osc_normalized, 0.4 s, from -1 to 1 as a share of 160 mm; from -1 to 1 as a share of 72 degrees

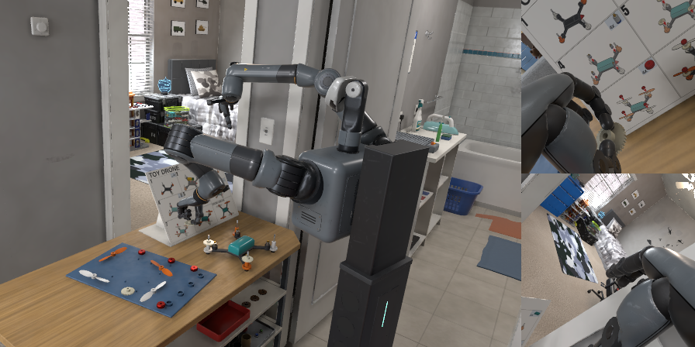R 685 -26 470, 24 -36 -90, 86 -36 37, 96, tips 17 -13 122, 29 106 123, 6 107 125, -18 107 121. L 561 214 108, 3 2 -100, -96 -29 -3, 3, tips 17 -31 107, 25 -58 109, 6 -45 64, -13 -42 57. Base. Camera -689 1024 828, 70 -64 -32, -65 -75 8

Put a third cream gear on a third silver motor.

[0.000, 0.000, 0.000, 0.000, 0.000, 0.000, -1.00, 0.000, 0.000, 0.000, 0.000, 0.000, 0.000, 0.000, 0.000, 0.000, 0.000, 0.000, 0.000, -0.093, -0.681, 0.047, -0.008, 0.002, -0.036, 1.00, 0.000, 0.000, 0.000, 0.000, 0.000, 0.000, 0.000, 0.000, 0.000, -0.001, -0.006, 0.001, 0.000, 0.000, 0.000]
